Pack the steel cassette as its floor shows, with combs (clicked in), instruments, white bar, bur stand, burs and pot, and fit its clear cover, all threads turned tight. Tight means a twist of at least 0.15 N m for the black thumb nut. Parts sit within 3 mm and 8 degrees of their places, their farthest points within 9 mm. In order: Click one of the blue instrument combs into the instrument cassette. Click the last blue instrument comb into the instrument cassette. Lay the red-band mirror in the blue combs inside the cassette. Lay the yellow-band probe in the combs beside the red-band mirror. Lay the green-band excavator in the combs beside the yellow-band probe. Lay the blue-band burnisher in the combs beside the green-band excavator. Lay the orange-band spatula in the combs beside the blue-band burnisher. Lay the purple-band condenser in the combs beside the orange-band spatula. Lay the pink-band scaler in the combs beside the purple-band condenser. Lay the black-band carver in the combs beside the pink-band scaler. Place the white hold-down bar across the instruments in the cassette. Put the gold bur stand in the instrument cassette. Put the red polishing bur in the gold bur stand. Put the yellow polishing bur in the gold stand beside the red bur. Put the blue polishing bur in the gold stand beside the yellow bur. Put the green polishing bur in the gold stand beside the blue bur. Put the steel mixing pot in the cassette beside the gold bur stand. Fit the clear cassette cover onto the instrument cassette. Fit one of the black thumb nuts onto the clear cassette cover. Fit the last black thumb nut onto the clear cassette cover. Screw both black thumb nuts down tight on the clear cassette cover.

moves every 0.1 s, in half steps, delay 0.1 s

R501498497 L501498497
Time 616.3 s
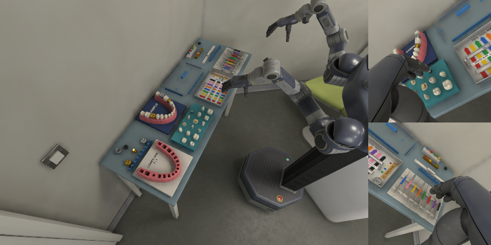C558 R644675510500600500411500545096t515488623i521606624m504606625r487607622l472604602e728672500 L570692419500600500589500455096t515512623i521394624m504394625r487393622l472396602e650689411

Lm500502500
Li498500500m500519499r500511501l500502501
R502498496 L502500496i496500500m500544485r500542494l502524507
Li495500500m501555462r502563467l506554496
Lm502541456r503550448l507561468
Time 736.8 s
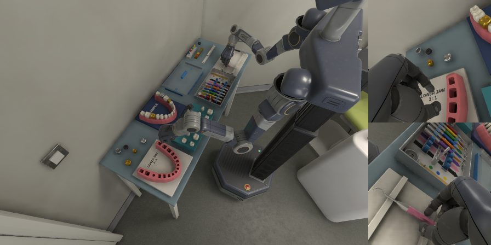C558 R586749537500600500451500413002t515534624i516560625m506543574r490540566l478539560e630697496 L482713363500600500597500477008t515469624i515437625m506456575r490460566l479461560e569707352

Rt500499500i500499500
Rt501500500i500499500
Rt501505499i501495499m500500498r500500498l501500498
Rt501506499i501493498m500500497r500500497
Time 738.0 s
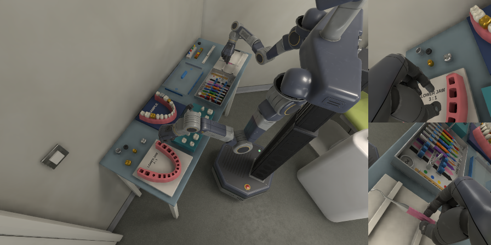C558 R586743537500600500451500413000t515536624i516556625m507543567r490540559l479540554e630697496 L482713363500600500597500477008t515469624i515437625m506456575r490460566l479461560e569707352

hold
R500496493500508500500m500501499r500501499l500501499
R497492488500520500500
R494486480500538500500
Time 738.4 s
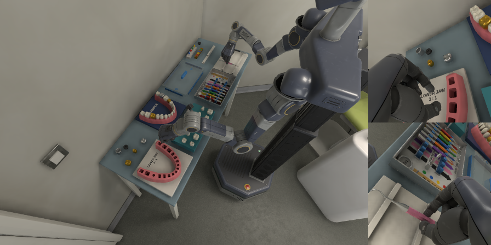C558 R585743536500600500447500415000t515536624i516556625m507544565r490541558l478541552e630698495 L482713363500600500597500477008t515469624i515437625m506456575r490460566l479461560e569707352

R491482472501552502500
R488478465499562503500
R486476461498570501500
R486474461500572500500
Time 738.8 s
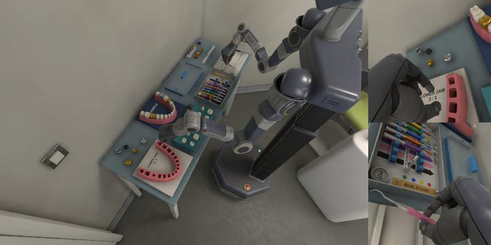C558 R583738530499600500418499443000t515536624i516556625m507544564r490542558l478541552e633704483 L482713363500600500597500477008t515469624i515437625m506456575r490460566l479461560e569707352

R487474463500572500500
R487478463499572503500
R486480461499572503500
R486484461498572501500
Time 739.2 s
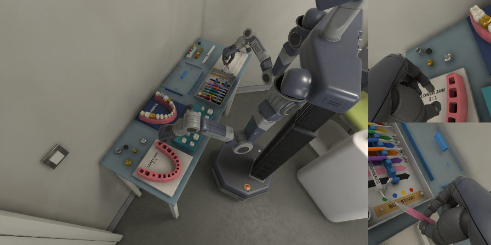C558 R579734521499600501400499495000t515536624i516556625m507544564r490542558l478541552e638710465 L482713363500600500597500477008t515469624i515437625m506456575r490460566l479461560e569707352

R487492463500572500500
R487496463500572500500
R487498463499572503500
R486500461499574503500
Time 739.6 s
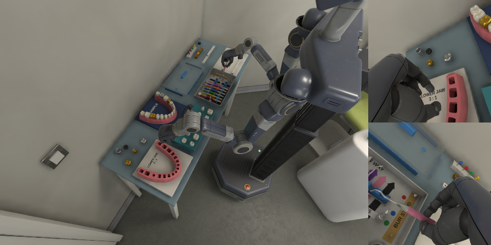C558 R576732513499600501412499548000t515536624i516556625m507544564r490542558l478541552e646711450 L482713363500600500597500477008t515469624i515437625m506456575r490460566l479461560e569707352

R486500461498574501500
R487500463498572501500
R488500465499572503500
R486500466499574503500
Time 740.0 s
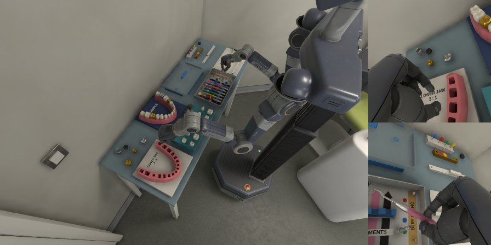C558 R573732504499600501450498586000t515536624i516556625m507544564r490542558l478541552e651711447 L482713362500600500597500477008t515469624i515437625m506456575r490460566l479461560e569707352

R486500466498574501500
R486500466498574501500
R488502465498574501500t502506499r499501500
R489514466498572501500
